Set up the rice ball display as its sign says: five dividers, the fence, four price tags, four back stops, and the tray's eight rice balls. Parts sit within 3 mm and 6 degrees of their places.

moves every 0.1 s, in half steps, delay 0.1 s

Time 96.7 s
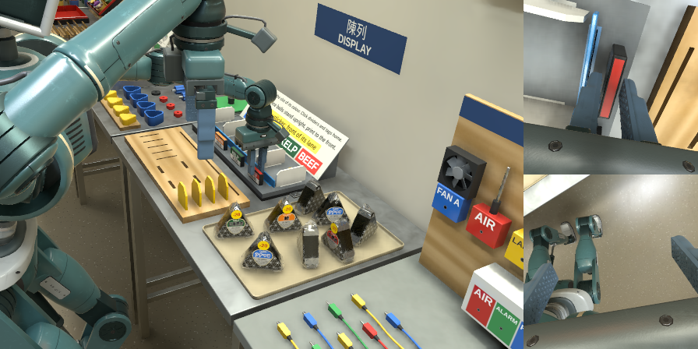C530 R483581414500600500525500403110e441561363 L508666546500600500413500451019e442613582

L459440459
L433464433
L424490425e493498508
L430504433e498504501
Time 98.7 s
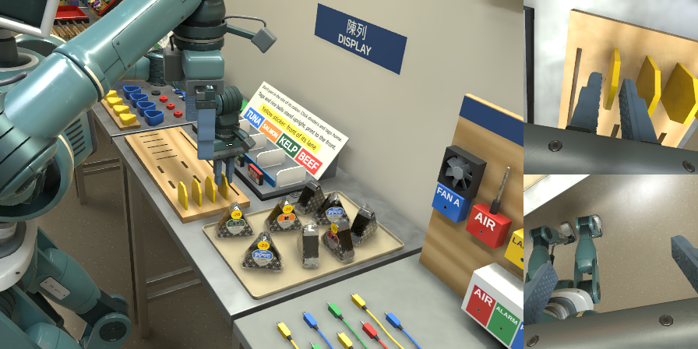C530 R483581414500600500525500403110e441562363 L488667527500600501413500451019e440616584

hold
L500500500500500500481
hold
hold
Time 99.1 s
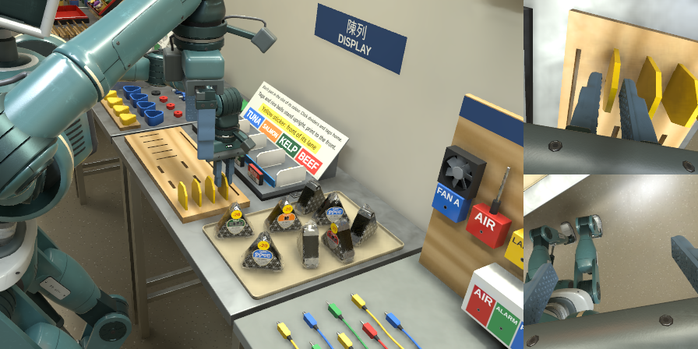C530 R483581414500600500525500403110e441562363 L488668527500600501413500451012e440616584

hold
hold
hold
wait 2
L500480500
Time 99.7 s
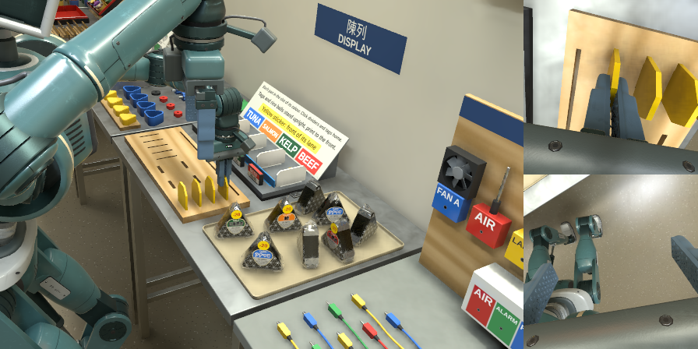C530 R483581414500600500525500403110e441562363 L488668527500600501413500451004e440616584

L499458506
L502440532
L505436563
L507444592
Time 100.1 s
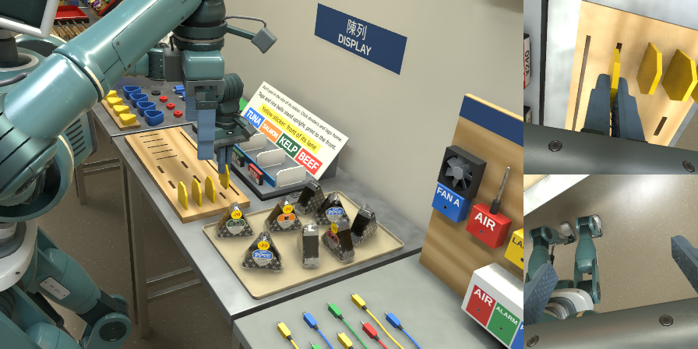C530 R483581414500600500525500403110e441562363 L488657533500600501413500451004e437611587

L508456612e450474546
L507468620e447478543
L508476622e451482537
L508484622
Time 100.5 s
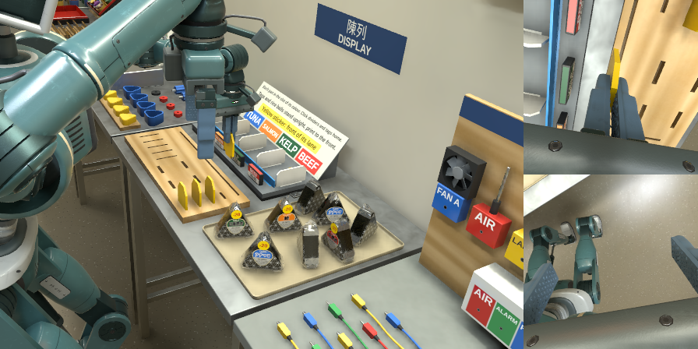C530 R483581414500600500525500403110e441561363 L490649558500600500413500451004e427606596

L510486623
L510486623
L508492625
L508496625
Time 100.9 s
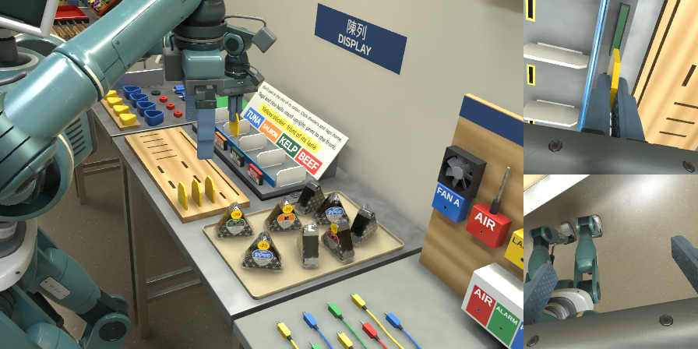C530 R483581414500600500525500403110e441561363 L492646584500600499413499451004e420605601

L510498623
L510502623e503488500
L510506623
L510512621
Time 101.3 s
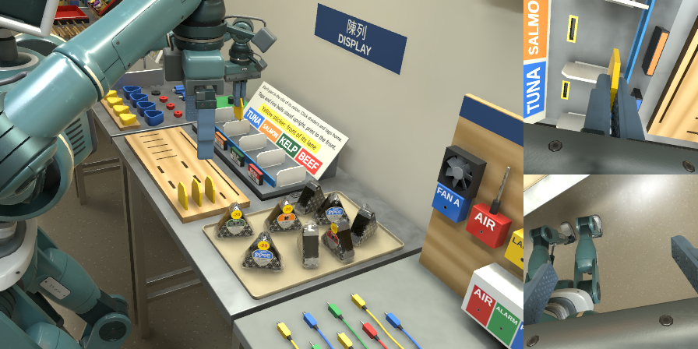C530 R483581414500600500525500403110e441561363 L493646610500600499413499451004e420604600

L509520613
L508530589
L507540559
L505546529
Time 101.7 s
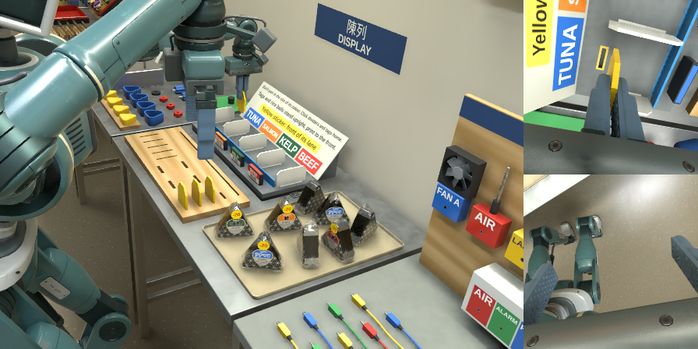C530 R483581414500600500525500403110e441561363 L495652629500600499413499451004e428604595

L505546509
L503538500
L500532500
L500518500
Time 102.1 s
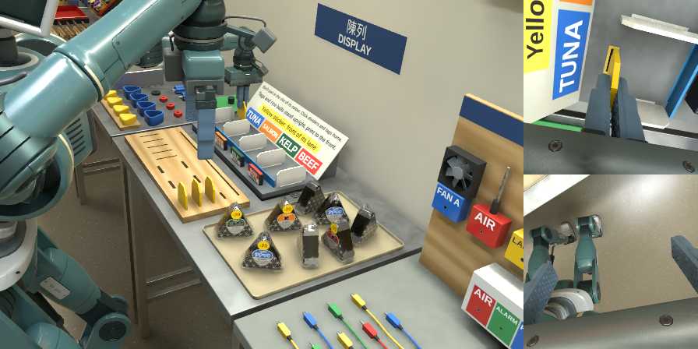C530 R483581414500600500525500403110e441561363 L495661630500600499413500451004e430608594

hold
hold
hold
L500504500
L500508500
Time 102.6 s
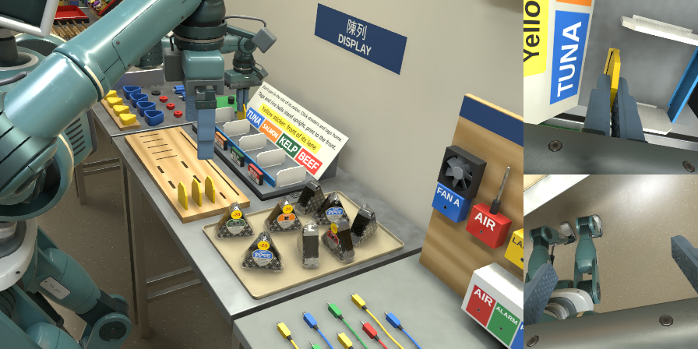C530 R483581414500600500525500403110e441561363 L495662630500600499413500451004e429608594

L500512500
L500514500
L500516500
L502516499
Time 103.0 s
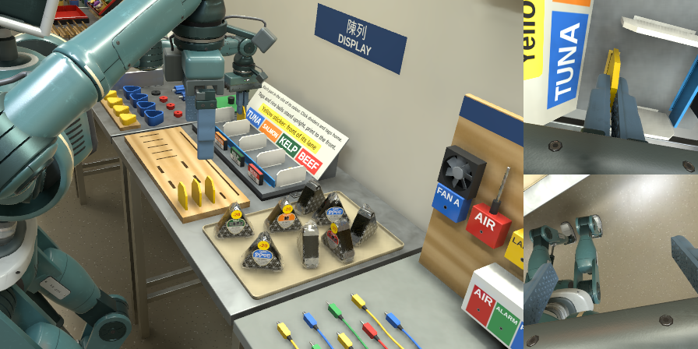C530 R483581414500600499525500403110e441561363 L495665630500600499413500450004e430610594

L502512499
L500508500
hold
hold
hold
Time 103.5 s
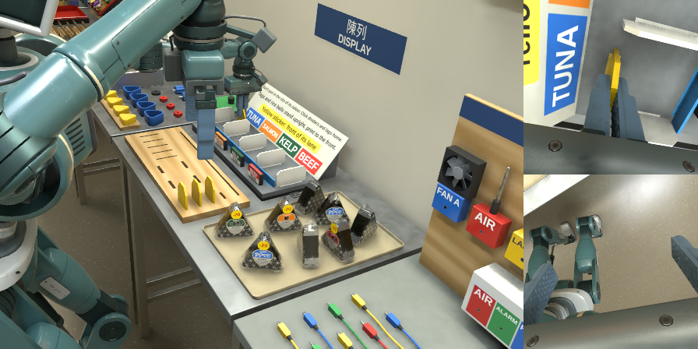C530 R483581414500600500525500403110e441561363 L495666630500600499413500451004e430610594

L500502500500500500514
hold
hold
hold
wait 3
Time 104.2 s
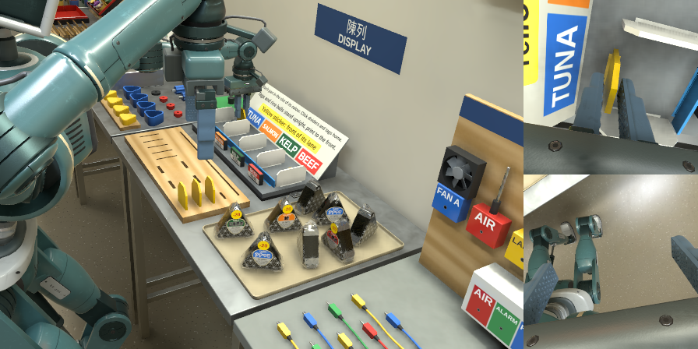C530 R483581414500600500525500403110e441561363 L495667630500600499413500450018e430611594

hold
L500488500
L500468500
L499452496
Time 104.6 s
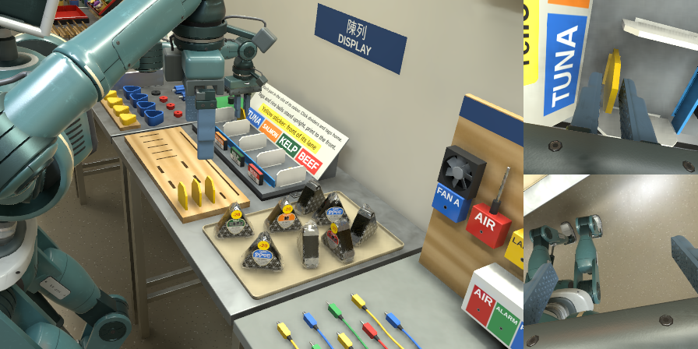C530 R483581414500600499525500403110e441561363 L495665630500600499413500451018e429609594

L497442487
L495448463e469480522
L492466429e453486531
L487482405
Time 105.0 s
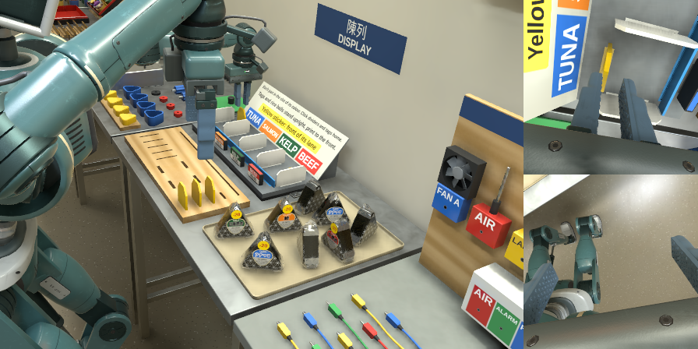C530 R483581414500600499525500403110e441561363 L495654625501600500413500451018e423605599

L482492386
L482494376
L481498371
L483500370
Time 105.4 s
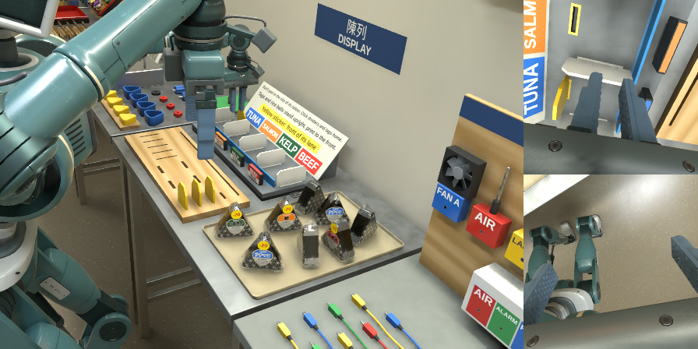C530 R483581414500600499525500403110e441562363 L491652601500600501413501451018e416607602

L483504370
L484506372e517504492
L484506372e526502487
L483506370e538502480
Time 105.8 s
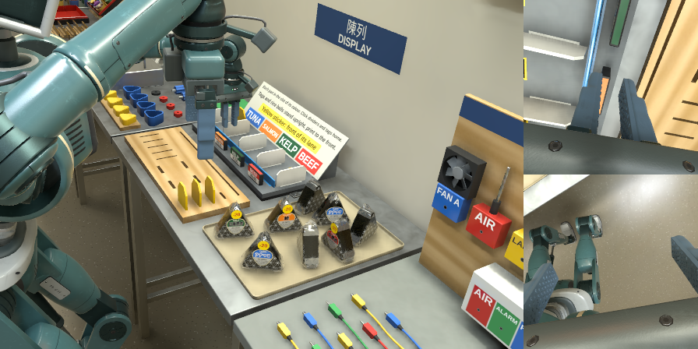C530 R483581414500600499525500403110e441561363 L487653574500600501413501450018e419608601

L483508370
L484510372
L485512373
L483512377
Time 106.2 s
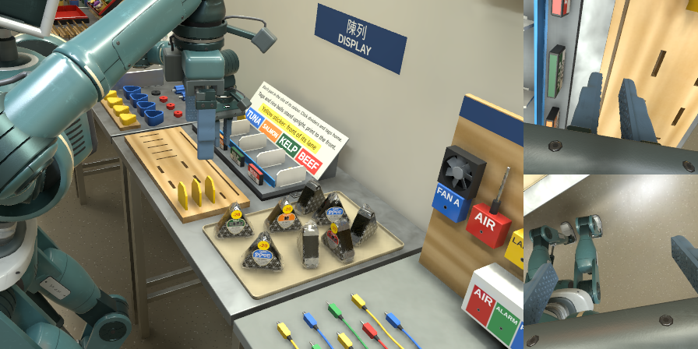C530 R483581414500600499525500403110e441561363 L483655544500600501413501451018e429610594

L483514390
L487514410e546504458
L493512437
L495508463
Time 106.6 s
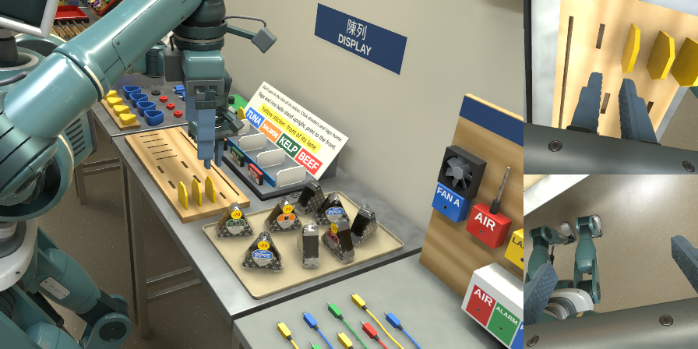C530 R483581414500600499525500403110e441561363 L480658525500600501413501450018e439611586

L497506484
hold
hold
L501514502
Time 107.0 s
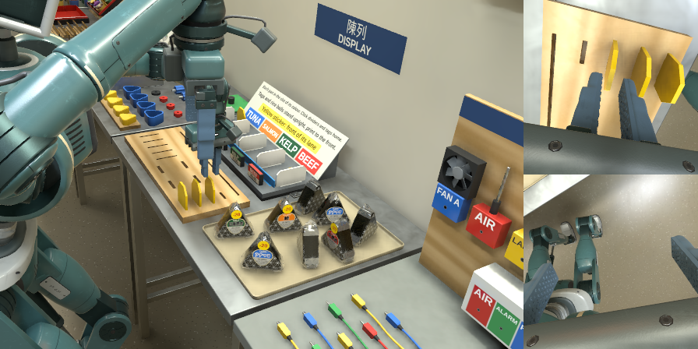C530 R483581414500600499525500403110e441561363 L480658522500600501413501451018e440612585

L501528502
L500536500
L500534500
L500528500
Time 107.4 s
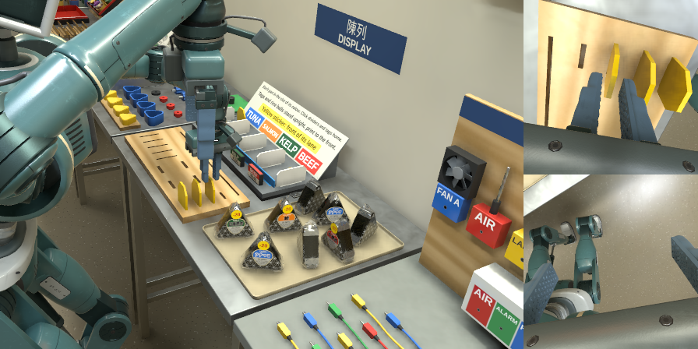C530 R483581414500600499525500403110e441561363 L480664522500600501413500450018e439615585

L501518502
L500508500
hold
hold
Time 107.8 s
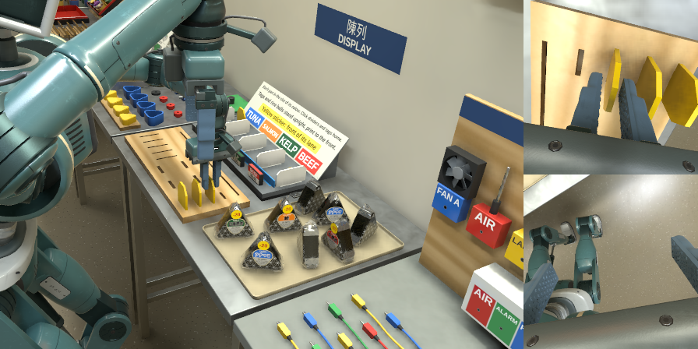C530 R483581414500600500525500403110e441561363 L480667522500600501413501451018e439617585

L500500500500500500482
hold
hold
hold
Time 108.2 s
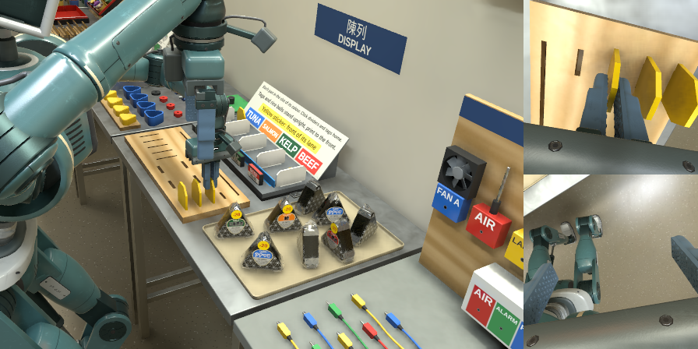C530 R483581414500600500525500403110e441561363 L480668522500600501413501451005e439617585

hold
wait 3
L500480500
L502460506
L511440530
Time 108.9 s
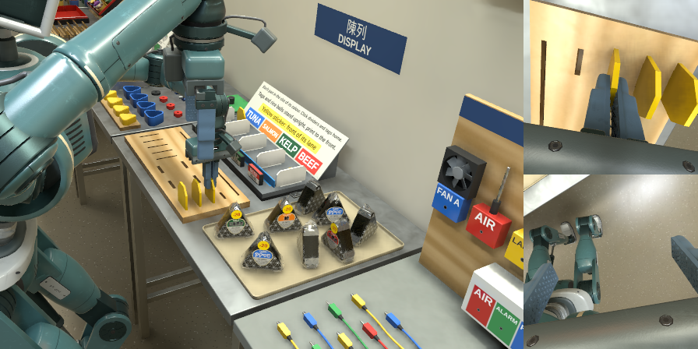C530 R483581414500600499525500403110e441561363 L480665522500600501413501451004e439615585

L519432559
L528438585
L533454604
L536468612
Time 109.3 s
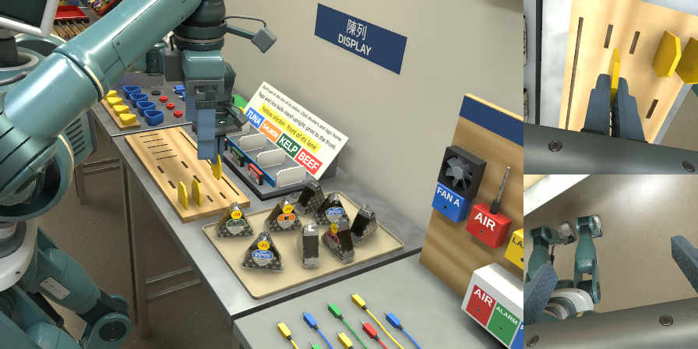C530 R483581414500600500525500403110e441561363 L484652536500600500413500451004e433609591

L539476615e466482528
L537482616e475480520
L537486616
L537492616
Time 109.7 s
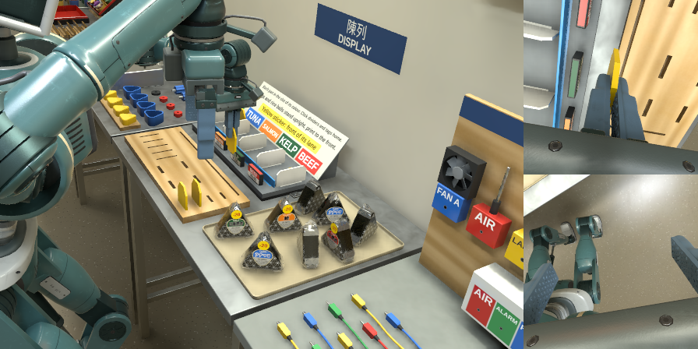C530 R483581414500600500525500403110e441562363 L492647560500600500413500451004e427605596

L539494618
L539500618
L540504617
L541512614
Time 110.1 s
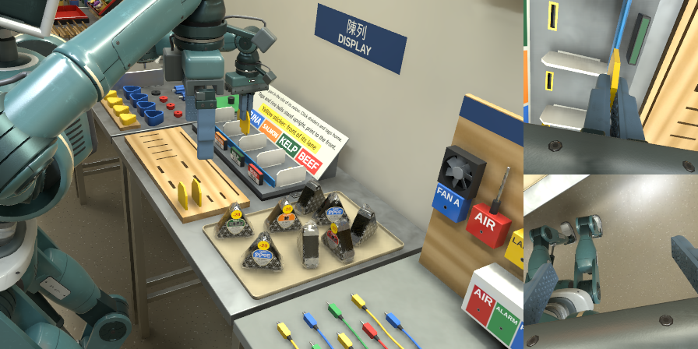C530 R483581414500600500525500403110e441561363 L500646585499600499413499451004e428605595

L537520606
L528534583
L520544556
L511548527
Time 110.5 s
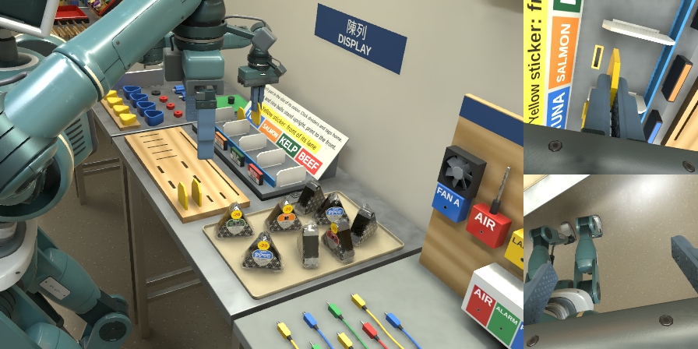C530 R483581414500600499525500403110e441561363 L507651605500600499413499450004e435605590

L505544506
L502538499
L500530500
L500518500
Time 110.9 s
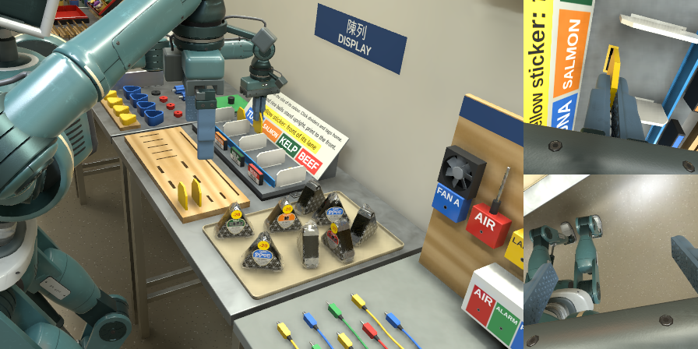C530 R483581414500600500525500403110e441561363 L508660607500600500413500451004e435609589

hold
hold
hold
hold
L502504499e500492500
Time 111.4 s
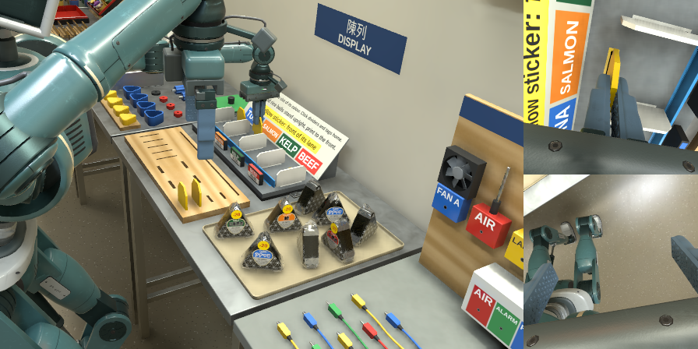C530 R483581414500600499525500403110e441561363 L508661607500600500413500451004e435609589

L502510499e502498499
L500512500e500502500
L498516501
L498516501
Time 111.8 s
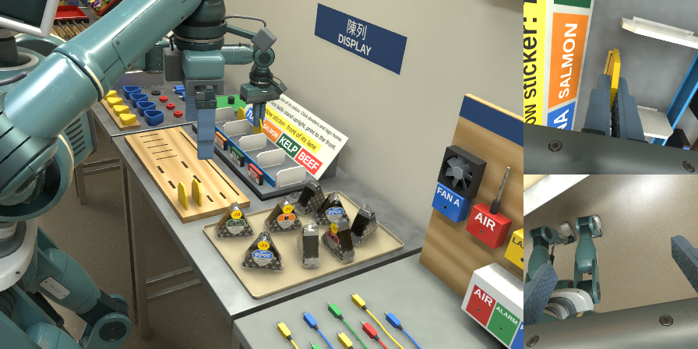C530 R483581414500600499525500403110e441561363 L508664607500600500413500451004e435609589

L500516500
L500512500
L500508500
hold
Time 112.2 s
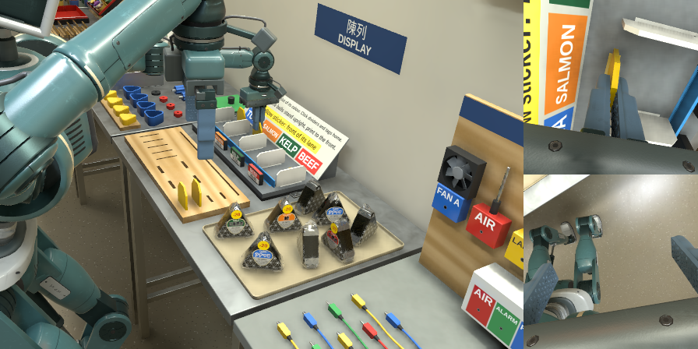C530 R483581414500600500525500403110e441561363 L508666607500600500413500451004e435611589

hold
hold
L500502500500500500514
hold
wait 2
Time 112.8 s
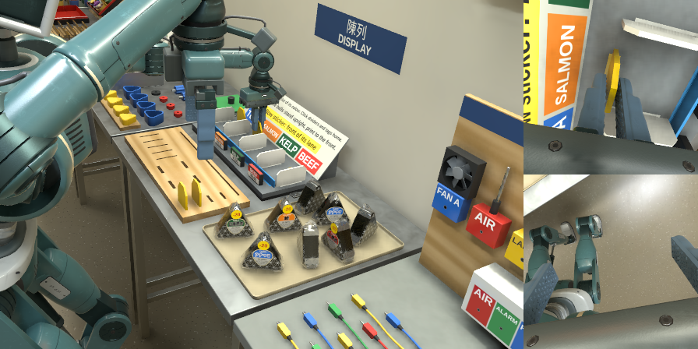C530 R483581414500600499525500403110e441561363 L508667607500600500413500451018e435611589

L500490500
L500470500
L499450496
L494440487
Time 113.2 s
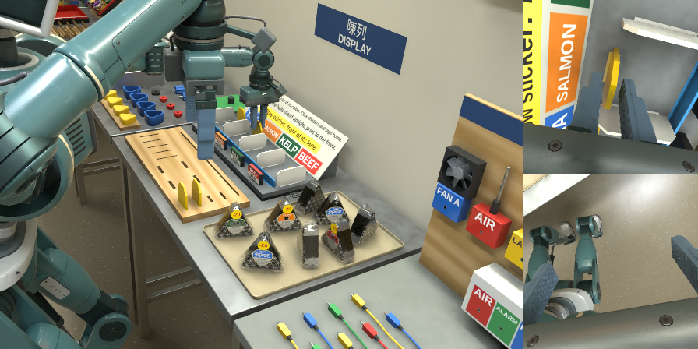C530 R483581414500600500525500403110e441561363 L508663607500600500413500450018e435608590

L484446461
L471464426
L460482399
L453492384e465502526
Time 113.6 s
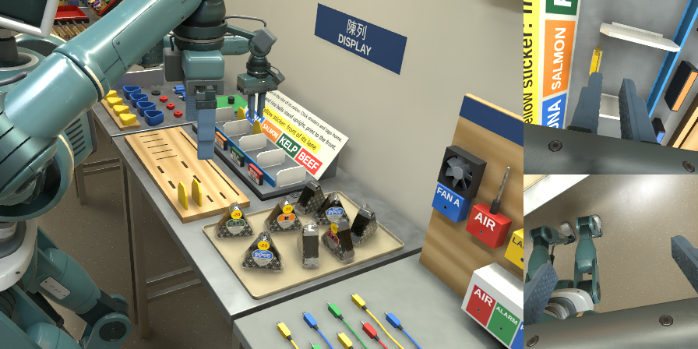C530 R483581414500600500525500403110e441561363 L503653593501600500413501451018e428607596

L450496378
L452500377
L452504377
L452506377
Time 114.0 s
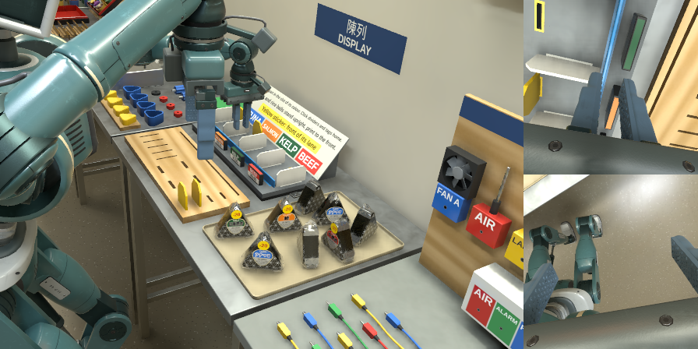C530 R483581414500600499525500403110e441562363 L494652571501600501413501451018e424608598

L452508377
L452510377e528506480
L452512377e535506474
L452512377e542506469
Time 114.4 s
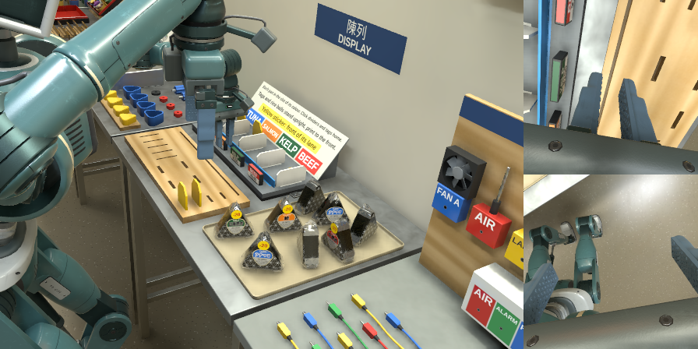C530 R483581414500600499525500403110e441561363 L483654546501600501413501450018e429610594

L455514387
L460514399
L469514420
L480514447
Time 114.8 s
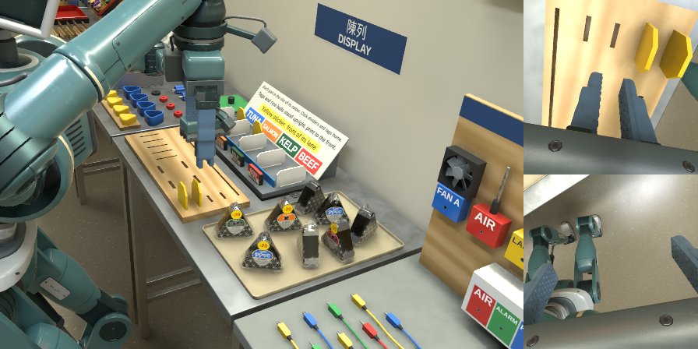C530 R483581414500600499525500403110e441562363 L474657523501600501413501451018e438612586

L490510472498500501500
L497506490
L499502498
hold
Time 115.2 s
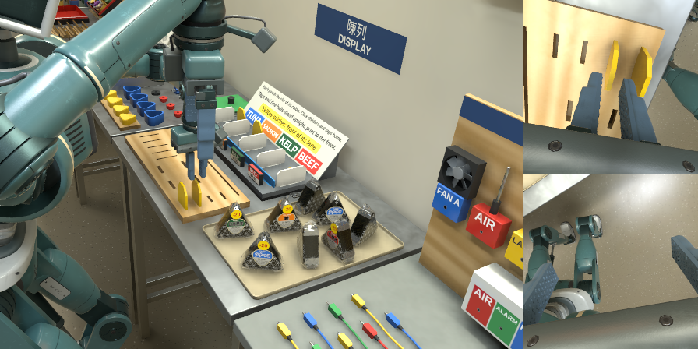C530 R483581414500600499525500403110e441562363 L472659518500600501413500450018e440613584

hold
L500512500
L500526500
L500536500
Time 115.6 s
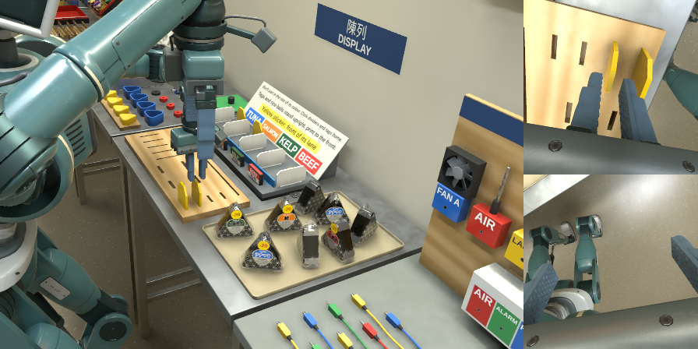C530 R483581414500600500525500403110e441562363 L472661518500600501413500451018e440614584

L501536502
L500528500
L500518500
L500508500
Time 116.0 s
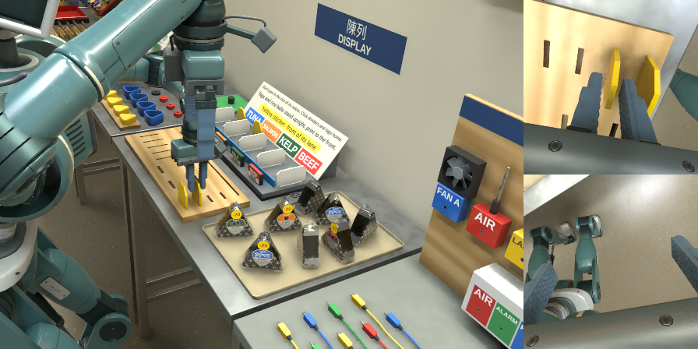C530 R483581414500600500525500403110e441562363 L472667518500600501413500451018e439617584

hold
hold
L500500500500500500482
hold
hold
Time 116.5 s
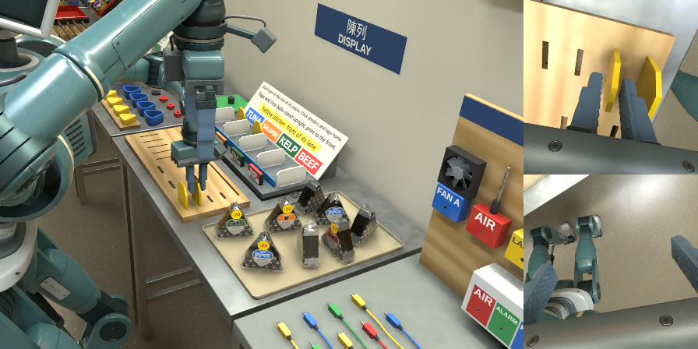C530 R483581414500600500525500403110e441562363 L472668518500600501413500451009e439618585

hold
hold
hold
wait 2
L500478500
